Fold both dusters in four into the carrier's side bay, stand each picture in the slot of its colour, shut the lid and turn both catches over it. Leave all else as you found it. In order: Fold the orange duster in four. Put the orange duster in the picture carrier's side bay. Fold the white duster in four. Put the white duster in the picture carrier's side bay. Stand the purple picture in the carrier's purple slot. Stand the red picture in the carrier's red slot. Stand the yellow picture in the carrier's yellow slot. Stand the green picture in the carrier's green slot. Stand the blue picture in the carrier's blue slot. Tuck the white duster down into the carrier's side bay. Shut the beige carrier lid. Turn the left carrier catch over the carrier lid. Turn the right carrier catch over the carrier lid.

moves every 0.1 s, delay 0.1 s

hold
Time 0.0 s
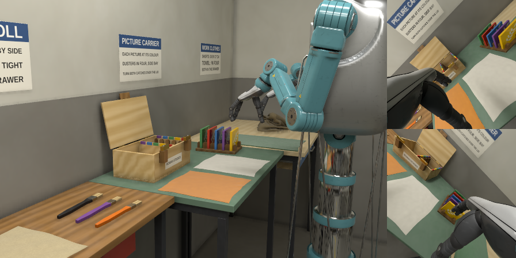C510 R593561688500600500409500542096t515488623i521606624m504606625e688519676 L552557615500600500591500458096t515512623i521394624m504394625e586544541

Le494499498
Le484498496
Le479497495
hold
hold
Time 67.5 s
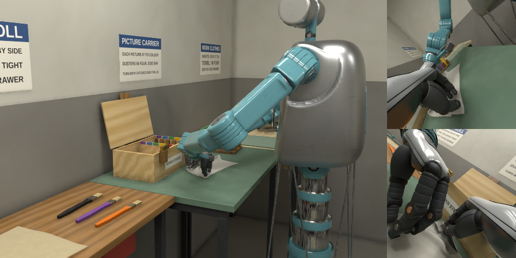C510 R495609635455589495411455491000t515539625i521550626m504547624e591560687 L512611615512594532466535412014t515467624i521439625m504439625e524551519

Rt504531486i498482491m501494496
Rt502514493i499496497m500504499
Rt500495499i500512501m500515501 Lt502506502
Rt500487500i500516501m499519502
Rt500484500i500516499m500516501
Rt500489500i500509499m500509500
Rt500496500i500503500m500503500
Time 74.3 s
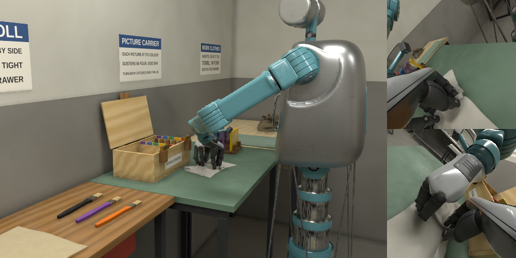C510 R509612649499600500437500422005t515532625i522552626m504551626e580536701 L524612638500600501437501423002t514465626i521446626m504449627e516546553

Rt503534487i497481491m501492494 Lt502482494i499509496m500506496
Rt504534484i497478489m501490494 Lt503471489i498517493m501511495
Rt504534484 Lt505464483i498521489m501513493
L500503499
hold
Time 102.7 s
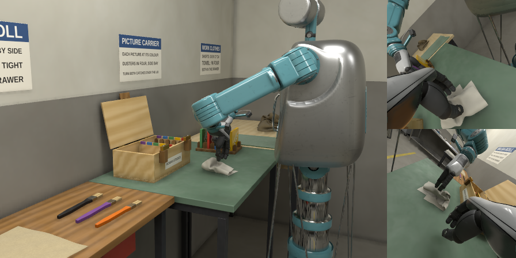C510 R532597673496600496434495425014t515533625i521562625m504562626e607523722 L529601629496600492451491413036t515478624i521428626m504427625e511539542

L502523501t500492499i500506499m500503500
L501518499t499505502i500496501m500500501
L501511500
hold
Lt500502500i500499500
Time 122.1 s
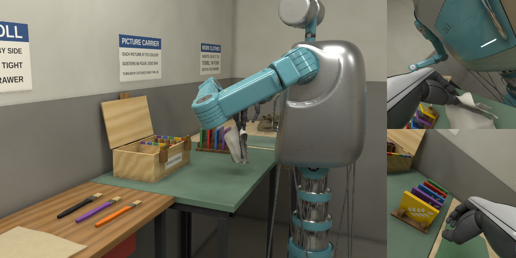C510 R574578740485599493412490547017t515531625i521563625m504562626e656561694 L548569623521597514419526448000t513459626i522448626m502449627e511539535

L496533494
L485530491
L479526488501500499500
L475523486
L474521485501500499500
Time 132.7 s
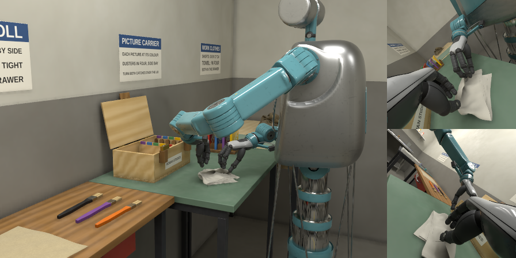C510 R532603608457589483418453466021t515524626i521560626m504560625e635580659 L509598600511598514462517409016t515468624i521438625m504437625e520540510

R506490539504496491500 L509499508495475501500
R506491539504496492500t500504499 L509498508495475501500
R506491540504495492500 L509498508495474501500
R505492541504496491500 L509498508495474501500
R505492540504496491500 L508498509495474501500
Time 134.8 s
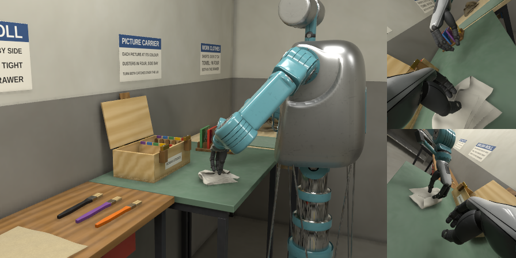C510 R539595645485599492415483450017t515531625i521563626m504562625e626563700 L523608607498600507527507404019t515470624i521436625m504436626e529551508

L500511500t500502500i500497500m500498500
L500506501t500508500i500491500m500492500
L499505502499500499500t500516500i500483500m500486500
L499505503t500524499i500480499m500483499
L499505502498500500500t501531499i500483500m500483500
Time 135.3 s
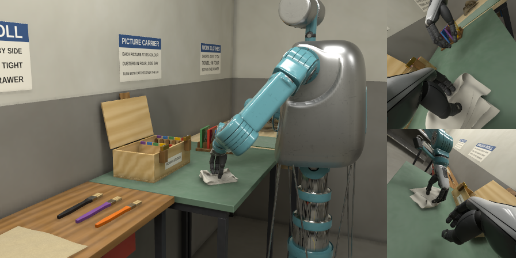C510 R539595645485599492415483450017t515531625i521563626m504562625e626563700 L523611608498600507527507404036t515476624i521424626m504426626e530552510

L499505501t501536497i500485500m500483500
L499505501t501537494i500486500m500483500
L500505501499500499500t502530492i500489500m500484500
L500503502
L499501503t501506497i500496500m500495500
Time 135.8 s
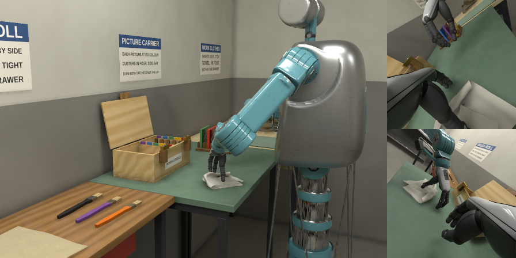C510 R539595645485599492415483450017t515531625i521563626m504562625e626563700 L523612609499600504527504404096t516524618i521400625m504399626e529553512

L499500503500500500500t500499500i500497500
L499499504t499489506
L499499504499500500500t500484508
L499500504t500485507
L499500503t499488505
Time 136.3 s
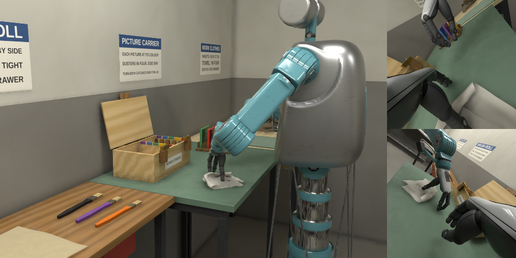C510 R539595645485599492415483450017t515531625i521563626m504562625e626563700 L522612611499600503527503404096t516517621i521398626m504397626e528554514

L499501503t499490503
L499501503499500500500t499491503
L499502503t499493502
L499502504500500499500
L499502503500500499500
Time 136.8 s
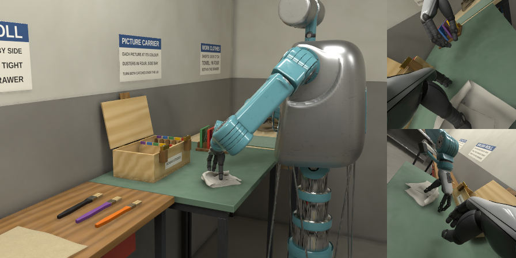C510 R539595645485599492415483450017t515531625i521563626m504562625e626563700 L522612613499600501527501404096t515509624i521398626m504397626e527554517

L498502503
L498501503500500500500
L499501503
L499502503500500500500
L499502504499500500500
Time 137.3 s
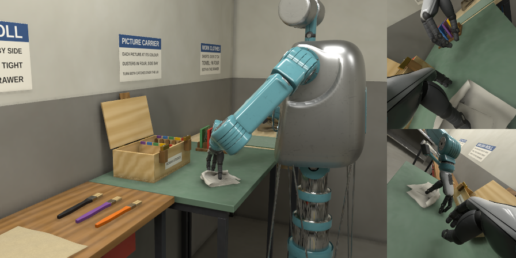C510 R539595645485599492415483450017t515531625i521563626m504562625e626563700 L521612614500600500526500404095t514508624i521398626m504397626e526554519

L499501504t501498501
L499501503
L499501503500500500500
L499501503t501498501
Lt501499501
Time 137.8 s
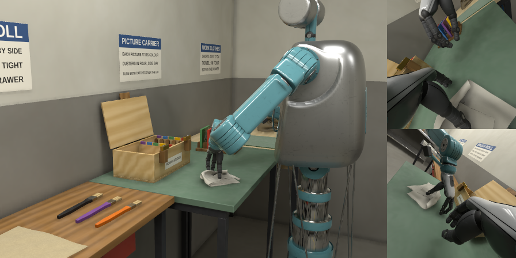C510 R539595645485599492415483450017t515531625i521563626m504562625e626563700 L521612616500600498526498404095t515508624i521398626m504397626e526555521

L500500501
L500495501t500499500
L500488500
L500477500t500501500e492490499
L500469500
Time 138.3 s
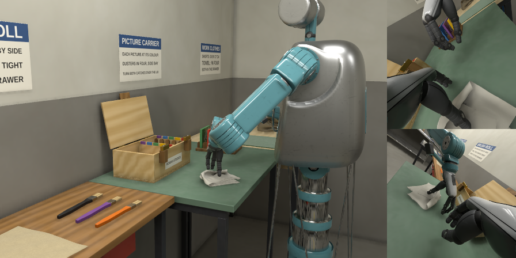C510 R539595645485599492415483450017t515531625i521563626m504562625e626563700 L521609617500600499526499404095t515508624i521398626m504397626e525554521

L500468500t500502500
L500471500
L500480500
L500489500
hold
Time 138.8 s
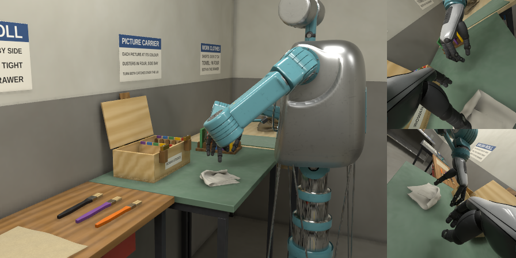C510 R539595645485599492415483450017t515531625i521563626m504562625e626563700 L521595617500600499526499404096t515509624i521398626m504397626e521549521

hold
hold
R507497520499506500500 L498501496500489500500t500493501i500503500m500505500
R515493541498512499500 L496502491499477500500t500487501i500509500m500511500
R520491550498515499500 L496503489499473500500t500487500m500511499
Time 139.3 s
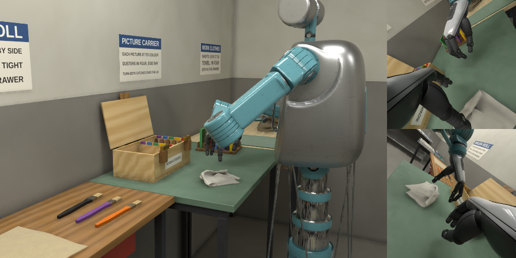C510 R539594648485599492413483453017t515531625i521563626m504562625e628562701 L520595616500600499532499405094t515508624i521400626m504397626e521549521

R519491550498515499500 L495503489500473500500t500490500i500505499m500511500
R518492549498515499500 L494504488500473500500t500491499i500506499m500512500
R518492549498515499500 L494503488500472500500t500488499i500509499m500512500
R518491549498515499500 L496503488500473500500t500490500i500510500m500511500e509511506
R518491550498515498500 L496503489500473500500t500496500i500510500m500505500
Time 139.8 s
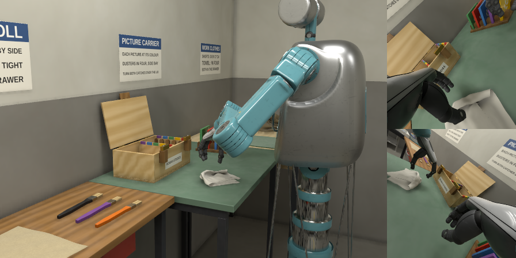C510 R551589677484598492403483482017t515531625i521563626m504562625e647547712 L518596609502600499577498436056t516487624i521415625m504418625e528556521

R518492550498516498500 L495504489499473500500t500498500i500505500m500503500
R518492549498515499500e518446514 L495503489499473500500t500502500i501500500
R516493543499513499500e512451511 L496503490499477500500t500495500i500502500m500503500
R513494536499511499500e511470503 L496502491499480500500t499499500m500501500
R512495533499510499500e517495493 L497503492499481500500t500495500i500504500m500502500
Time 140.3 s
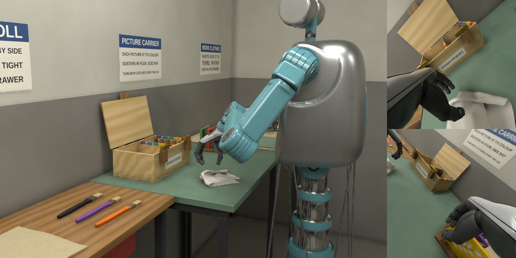C510 R560585702484598492401485508017t515531625i521563626m504562625e658521719 L515598604503600500597497477046t516483624i521421626m504424625e533562525

R515493540499512499500e523511485 L496502491500479500500t500501500i500501500m500499500
R518492545498514499500 L496503490500476500500t500501500
R516493542499513499500 L497503491499478500500
R513494535499511499500 L496502493499482500500
R511494531499509498500 L496500497501484501500e540525520
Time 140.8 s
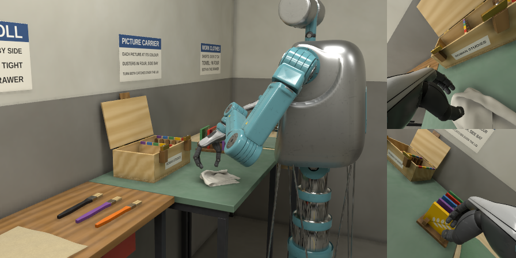C510 R567581720484598492405487528017t515531625i521563626m504562625e668523713 L513599599503600501599497513045t515483624i521423626m504423625e537567531

R512494534499510498500 L496501494500482500500e571537533
R515493539499512499500 L498504488499478499500e571529538
R513495532499510499500 L498504489498482500500e544513528
R506497517500506500500 L498503494498490501500e520504514
R501499506 Le507501505
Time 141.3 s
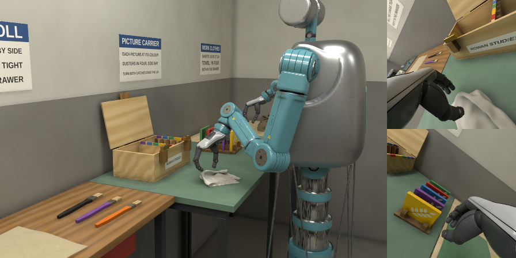C510 R574578739485599492412490546017t515531625i521563626m504562625e671524711 L512600595504600502589496546045t515483624i521423626m504423625e562578545

L500500499
hold
hold
L501521503501501500500
R500500500 L502539504501503500500
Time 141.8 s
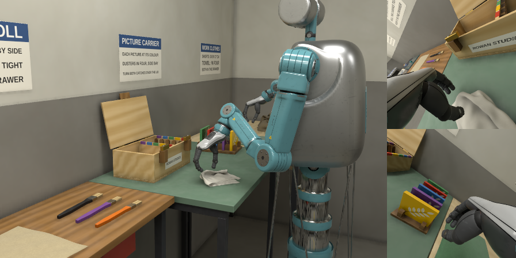C510 R574578740484599493412489547017t515531625i521563626m504562625e671524711 L512600594503600501588497547045t515483624i521423626m504423625e564578546

L503533503
L501516501e500500494
L500505501e482497488
Le466493482
L500502500e459488481
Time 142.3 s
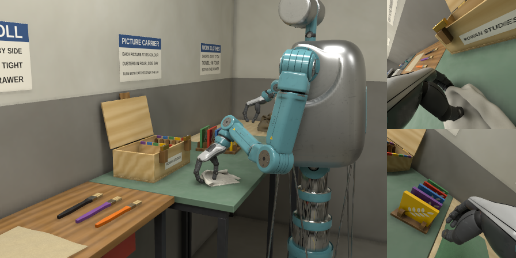C510 R574578740484599493412489547017t515531625i521563626m504562625e671524711 L512612596503600502589497545045t515483624i521423626m504423625e564579542

Le457485483
Le458482486
Le460480490
Le461478493
Lt502501501e463476496
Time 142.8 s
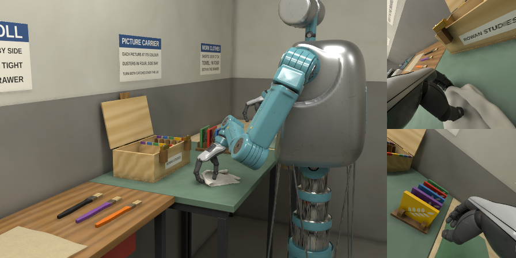C510 R574578740484599493412489547017t515531625i521563626m504562625e671524711 L512612596503600502589497545045t514483624i521423626m504423625e543571534

Le465474499
Le466473502
Lt503501500e468472504
Le470470507
Le472468510
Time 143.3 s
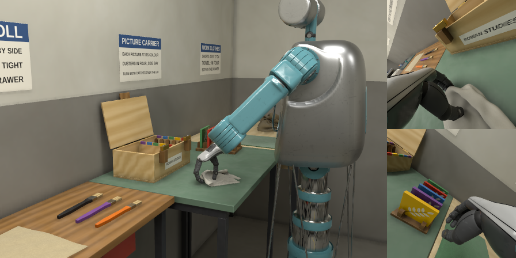C510 R574578740484599493412489547017t515531625i521563626m504562625e671524711 L512612596503600502589496545045t514483625i521423626m504423625e525557534

Le474467513
Le476467516
Le479466519
Le481464522
Lt503501500e484463526
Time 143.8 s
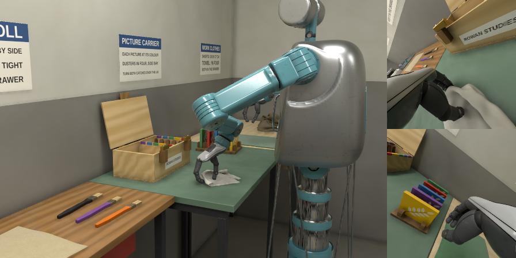C510 R574578740484599493412489547017t515531625i521563626m504562625e671524711 L512612596503600502589496545045t515483624i521423626m504423625e512540541

Lt502499500i500502500m500502500e488464529
L501501500t501495500i500506500m500505500
L502501500t500496500
L503502501t500496500i500506500m500505500
L503502501t500496500i500506500m500505500
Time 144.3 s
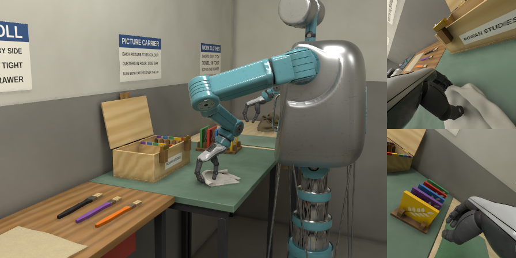C510 R574578740484599493412489547017t515531625i521563626m504562625e671524711 L513612596503600502589496545039t515481624i521428626m504427625e507527551

L504502501t500496500i500506500m500505500
L504502501t500496500i500506500m500505500
L504502501t500496500i500506500m500505500
L503502501t500497500i500506500m500505500
L503502501t500497501i500506500m500505500
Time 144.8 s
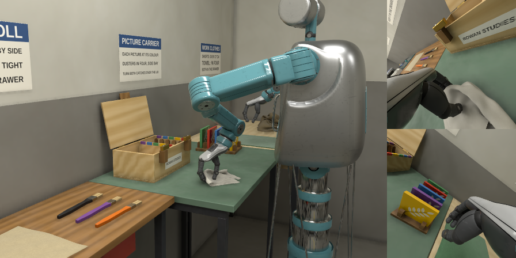C510 R574578740484599493412489547017t515531625i521563626m504562625e671524711 L514612597503600502589496545025t515476624i521437626m504434625e507527552

L504502501t500497501i500506500m500505500
L504502501t500496501i500507500m500505500
L504502501t500495500i500507500m500505500
L504502501t500495500i500508499m500505500
L504501501t500494500i500508498m500506500
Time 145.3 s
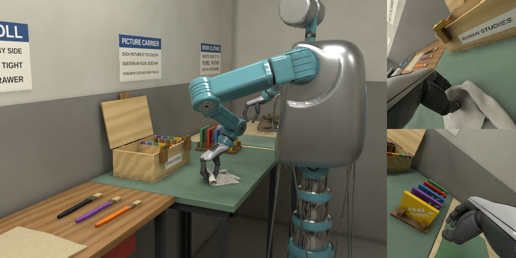C510 R574578740484599493412489547017t515531625i521563626m504562625e671524711 L516612598503600502589496545009t515468625i521446627m504442626e507528553

L504501501t500495500m500506500
L504501502t500494500m500506500
L504500502t500497499i500503499m500506499
L504500501t500493498i499505498m500503498
Lt502481494i498513495m501506497
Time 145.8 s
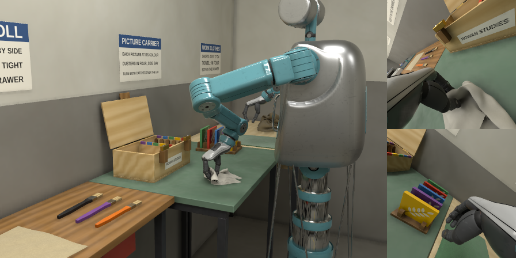C510 R574578740484599493412489547017t515531625i521563626m504562625e671524711 L517611598503600502589496545002t515467625i522450626m504449626e508528554

L501500500t503470488i497519491m501509495
L501497500t504465484i497522489m501511494
L500492500
L495475498e494482494
L489457495e490469487
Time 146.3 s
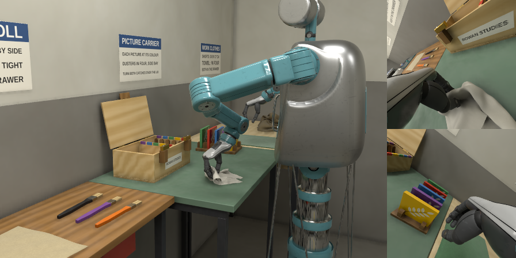C510 R574578740484599493412489547017t515531625i521563626m504562625e671524711 L518609598503600502589496545000t515465625i521450625m504450626e507528554

L490454495e491469487
L496463498e494477491
L499470500e497483496
L500474500m501511494e498485497
L500482500
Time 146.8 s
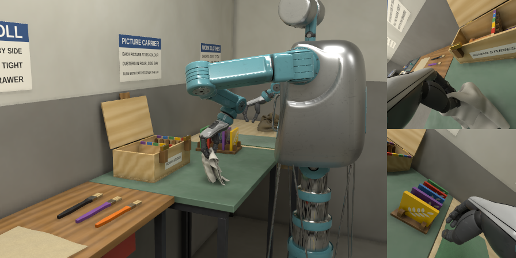C510 R574578740484599493412489547017t515531625i521563626m504562625e671524711 L514589597503600502589496545000t515465625i521450625m504450625e504515549

L500489500
hold
hold
hold
hold
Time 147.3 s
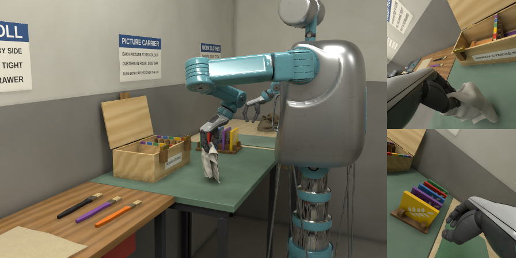C510 R574578740484599493412489547017t515531625i521563626m504562625e671524711 L514584597503600502589496545000t515465625i521450625m505450626e503512548

hold
hold
hold
hold
hold
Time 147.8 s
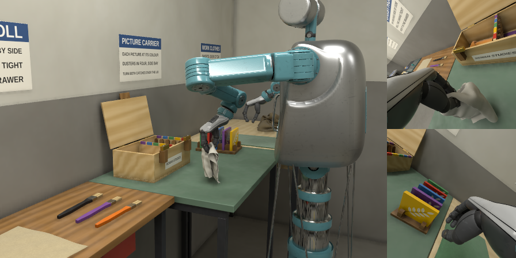C510 R574578740484599493412489547017t515531625i521563626m504562625e671524711 L514585597503600502589496545000t515465625i521450625m505450626e503512548

hold
hold
hold
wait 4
L497480505500505501500
L494460510500511501500
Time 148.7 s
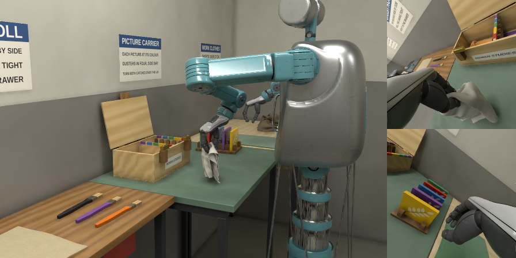C510 R574578740484599493412489547017t515531625i521563626m504562625e671524711 L514584597503600502590496544000t515465625i521450625m505450626e503512548

L492451512499514502500e499463496
L489453512499514502500e502453497
L482458513500515501500e504456491
L475466513500516501500
L466476512500518500500
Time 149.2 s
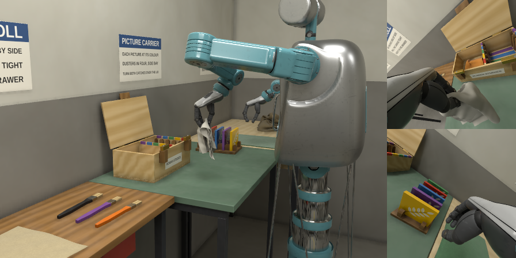C510 R574578740484599493412489547017t515531625i521563626m504562625e671524711 L507560603500600501598499520000t515465625i521450625m505450625e504493545

L459484512500519500500
L456490511500519500500
L454493511500519501500
L452494511501519501500
L452494511501520500500
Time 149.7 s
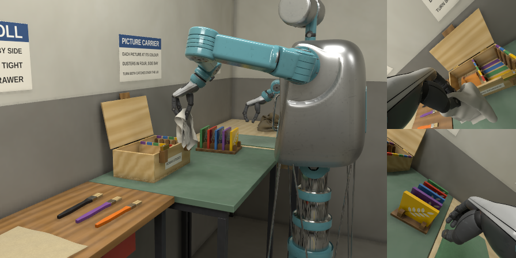C510 R574578740484599493412489547017t515531625i521563626m504562625e671524711 L486553610500600500599499486000t516465625i521450626m505450625e505489535

L453496512501519500500
L454500513500517500500
L457509514500511499500
L462517514500505498500
L475529510499501496500e497514522
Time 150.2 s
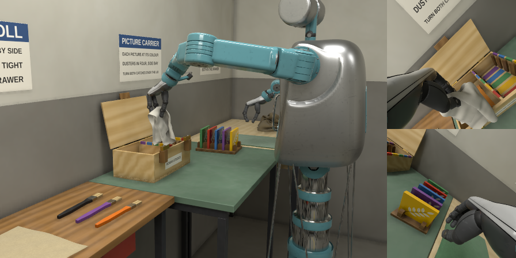C510 R574578740484599493412489547017t515531625i521563626m504562625e671524711 L462554616502600499591498460000t516465625i521450626m505450625e504493535

L488539505498499495500
L500544500497499495500
L507544497498500495500
L508540497498500496500
L504536499499500498500
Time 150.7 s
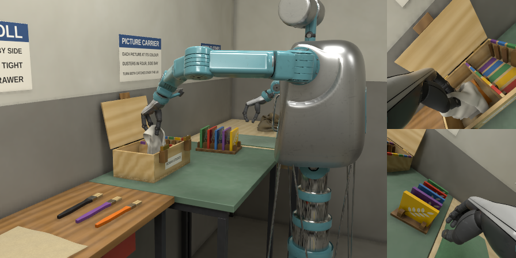C510 R574578740484599493412489547017t515531625i521563626m504562625e671524711 L459574617511599495591488460000t516465625i521450626m505451625e503503544

L496529503500500500500t503466484
L487524505501500503500e501513513
L481519509502500505500e502512516
L478518510503500506500e503514517
L478519510504500508500
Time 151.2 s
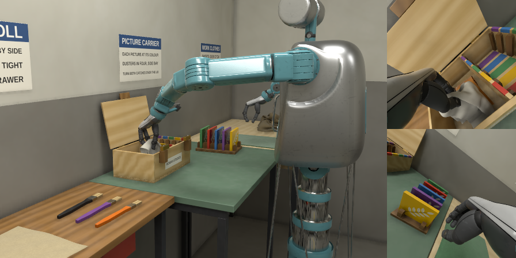C510 R574578740484599493412489547017t515531625i521563626m504562625e671525711 L454587620508600496591491460000t516465625i521450626m505451625e503511549

L480521508504500509500
L483523507504500510500
L486524506504500510500
L490523505504500509500
L493520504504500507500
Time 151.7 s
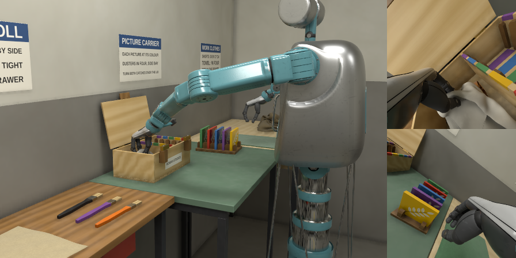C510 R574578740484599493412489547017t515531625i521563626m504562625e671524711 L444599624493600503591508460000t516465625i521450626m505451625e506521557

L495514502503500505500
L497509501502500503500
L499504500501500502500
hold
hold
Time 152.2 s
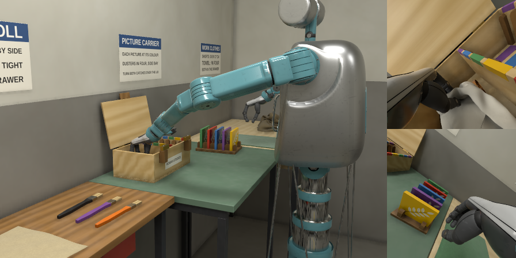C510 R574578740484599493412489547017t515531625i521563626m504562625e671524711 L442604625486599507590516460000t516465625i521450626m505450625e508527559

hold
L499506500500500501500
L499510501t503467485
L499508501500500501500t501476490i498513494m500503497
Lt500496497i500495499m499489500
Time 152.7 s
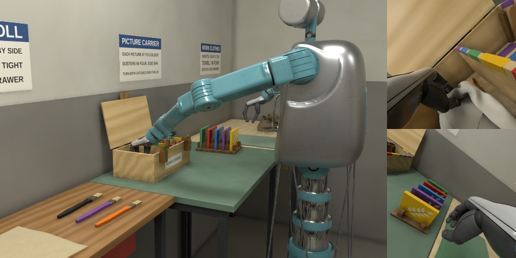C510 R574578740484599493412489547017t515531625i521563626m504562625e671524711 L442607625485599507590516460000t516465625i521450626m505450625e509529560

L499501501t499511500i500487500m500482501
L499500501t499515500i501482500m500485500
L498500501t499516501i500482499m500487500
Li500491500m500494500
Lt500506500i500498500
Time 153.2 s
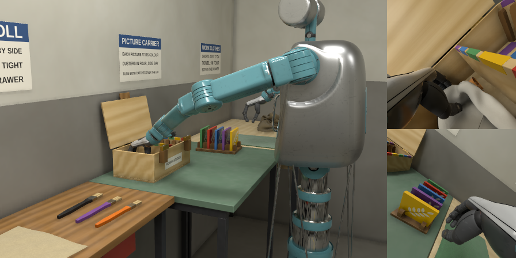C510 R574578740484599493412489547017t515531625i521563626m504562625e671524711 L441607626485599507590517460031t515477624i521430625m504433625e510530561

L498498500m500496500
L498488500t500502500m500496500
L498477500e493482490
L500468499t500498501e490476486
L502464498t500497501m500497501e490474482
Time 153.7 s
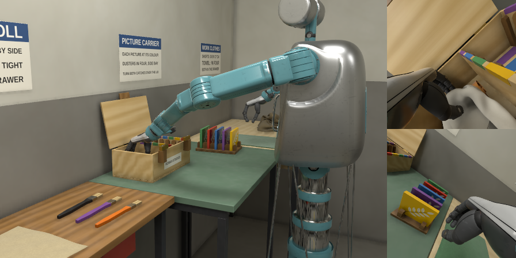C510 R574578740484599493412489547017t515531625i521563626m504562625e671524711 L441601626484598507590517460036t515480624i521430626m504430625e508527559

L505460497t500497500e490472480
L506457495m500501500e492471479
L507457495e494472481
L507462496e496476484
L504476498m500501500e498485490
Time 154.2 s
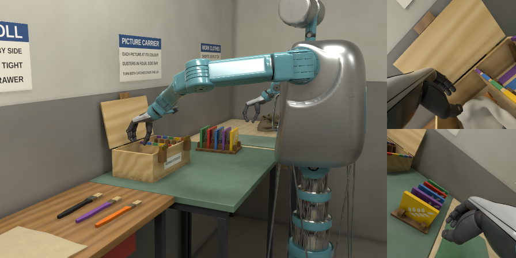C510 R574578740484599493412489547017t515531625i521563626m504562625e671524711 L444580624484598507590518460033t515477624i521430626m504429625e504513549

L501488499e499492497
hold
hold
L501500500
hold
hold
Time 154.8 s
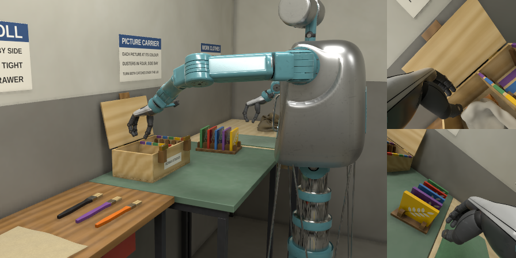C510 R574578740484599493412489547017t515531625i521563626m504562625e671524711 L444575623484599507590517460032t515477624i521430626m504429625e503508547

L516492482500503499500t500495500i500506500m500505500
L534484463499507499500
L542483452499509498500i500506500m500505500e507482435
L542489451499509497500t500496500m500504500e512486440
L540500451498509497500i500503499m500501499e517493442
